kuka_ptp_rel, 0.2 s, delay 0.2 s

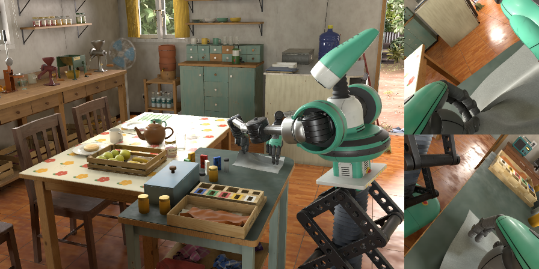R joints 74 61 -83 97 115 -70 -83, 431 -204 831, 1 0 -100, -32 95 0, 71, tips 15 4 124, 24 90 126, 6 90 125, -10 40 66, -21 39 60. L joints 83 -8 -82 35 96 -53 -39, 598 -149 852, -1 0 -100, -30 95 0, 0, tips 18 -47 121, 24 -62 125, 6 -61 125, -10 -43 56, -22 -42 51. Torso joints 242. Base. Camera -555 1613 1594, 60 -74 -29, -78 -63 -2

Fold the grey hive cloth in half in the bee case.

R: PTP_REL {A1 -0.99, A2 -0.35, A3 -0.20, A4 -0.67, A5 -0.33, A6 0.74, A7 -0.82}
R: GRIP(75.2)
L: PTP_REL {A1 0.00, A2 -0.07, A3 0.01, A4 -0.12, A5 0.02, A6 -0.01, A7 -0.06}
